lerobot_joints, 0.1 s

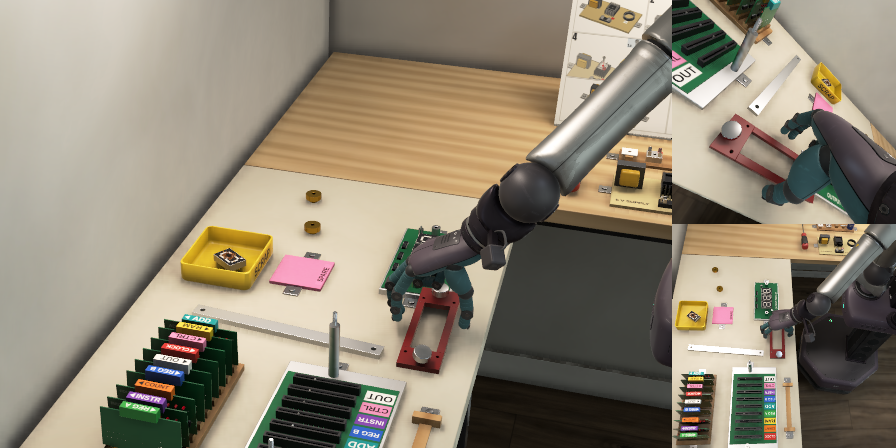R joints -49 19 0 112 -53 32 79, 421 310 34, 1 -7 -100, 98 18 0, 77, tips 15 1 124, 23 93 126, 7 93 125, -10 40 66, -22 39 59. Torso joints 545. Base. Camera 2 1535 898, 37 -79 -49, -90 -43 2
{"j1.pos": -48.9, "j2.pos": 19.2, "j3.pos": 0.2, "j4.pos": 111.5, "j5.pos": -52.6, "j6.pos": 31.8, "j7.pos": 79.3, "grip.pos": 80, "thumb_x.pos": 15.2, "thumb_y.pos": 1.4, "thumb_z.pos": 124.3, "index_x.pos": 23.4, "index_y.pos": 93.3, "index_z.pos": 125.6, "middle_x.pos": 6.6, "middle_y.pos": 93.1, "middle_z.pos": 125.4, "ring_x.pos": -9.7, "ring_y.pos": 39.9, "ring_z.pos": 65.8, "little_x.pos": -21.7, "little_y.pos": 39.4, "little_z.pos": 59.2, "t1.pos": 544.7, "forward.pos": 0.0, "left.pos": 0.0, "turn_left.pos": 0.0}

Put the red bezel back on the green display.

{"j1.pos": -49.8, "j2.pos": 20.8, "j3.pos": -0.9, "j4.pos": 112.2, "j5.pos": -55.0, "j6.pos": 30.2, "j7.pos": 82.4, "grip.pos": 70, "thumb_x.pos": 15.2, "thumb_y.pos": 7.5, "thumb_z.pos": 124.3, "index_x.pos": 23.4, "index_y.pos": 89.2, "index_z.pos": 125.6, "middle_x.pos": 6.6, "middle_y.pos": 88.0, "middle_z.pos": 125.4, "ring_x.pos": -9.8, "ring_y.pos": 39.9, "ring_z.pos": 65.1, "little_x.pos": -21.3, "little_y.pos": 39.3, "little_z.pos": 58.6, "t1.pos": 544.7, "forward.pos": 0.0, "left.pos": 0.0, "turn_left.pos": 0.0}
